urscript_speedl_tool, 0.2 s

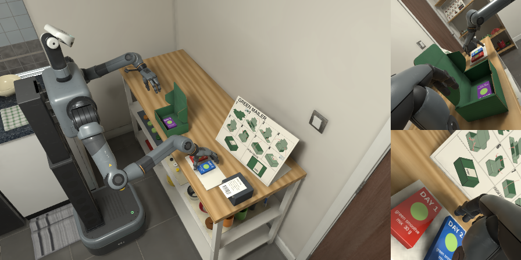R 50 1211 947, 13 97 -19, 86 -2 51, 96, tips 17 -12 122, 29 106 124, 6 107 125, -18 107 121. L -267 1093 1443, 25 94 -24, -69 35 63, 83, tips 17 3 124, 28 -96 124, 6 -96 125, -13 -40 66. Base. Camera 2113, 0 71 70, 100 0 0

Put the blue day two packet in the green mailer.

speedl(in_tool([0.002, -0.003, 0.076, 0.00, 0.00, 0.00]), a=5) # right
rq_move(0) # right
set_thumb([0.000, 0.000, 0.000]) # right
set_index([0.000, 0.000, 0.000]) # right
set_middle([0.000, 0.000, 0.000]) # right
set_ring([0.000, 0.000, 0.000]) # right
speedl(in_tool([0.000, 0.000, 0.000, 0.00, 0.00, 0.00]), a=5) # left
rq_move(34) # left
set_thumb([0.000, 0.000, 0.000]) # left
set_index([0.000, 0.000, 0.000]) # left
set_middle([0.000, 0.000, 0.000]) # left
set_ring([0.000, 0.000, 0.000]) # left
set_base([0.000, 0.000, 0.00])
